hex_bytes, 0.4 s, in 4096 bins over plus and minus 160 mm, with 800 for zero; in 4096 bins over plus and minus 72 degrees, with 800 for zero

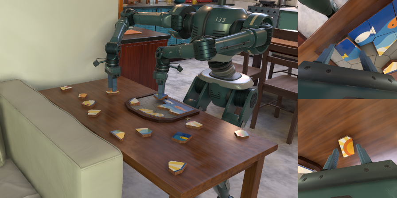R -166 569 1648, 0 100 0, -44 0 90, 51. L 87 559 1558, 0 100 1, -16 1 -99, 72. Base. Camera 605, 2 35 93, 100 -5 0

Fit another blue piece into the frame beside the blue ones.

7ED7F086A7F380580F93B82F80181F80080080063A800800800
